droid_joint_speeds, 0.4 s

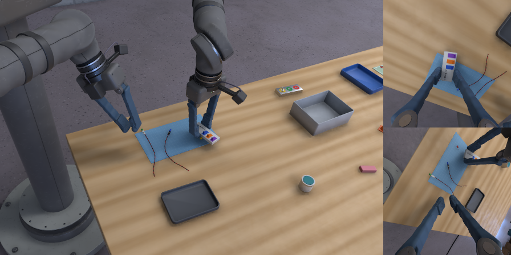R joints 80 28 -97 123 -159 95 -33, 476 -19 95, 42 15 -89, 87 20 45, 14. L joints 84 26 -101 79 -120 90 15, 593 133 39, 0 0 -100, -22 -97 0, 31. Camera 877 -471 683, -33 64 -70, 84 53 9

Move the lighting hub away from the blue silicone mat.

[0.00, 0.00, 0.00, 0.00, 0.00, 0.00, 0.00, 0.89, 0.04, -0.07, -0.07, -0.17, 0.11, -0.08, -0.81, 0.83]
